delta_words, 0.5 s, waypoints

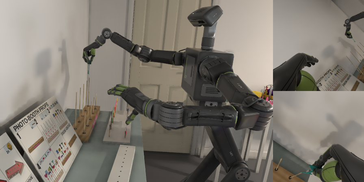R -300 222 1575, -2 100 1, -100 -2 -3, 0, tips 14 38 125, 24 47 125, 7 53 125, -10 43 56, -22 41 51. L -32 264 809, -57 62 54, 45 79 -42, 96, tips 15 12 123, 21 -106 124, 4 -106 125, -13 -107 122, -28 -104 102. Base. Camera 1371, 2 24 97, 100 -8 0

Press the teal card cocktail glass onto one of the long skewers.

R left 8 up 4 away 1 tipleft 1t505515494i499496498m499494497r500500500l500500500 L right 1 tipaway 0 B500500500
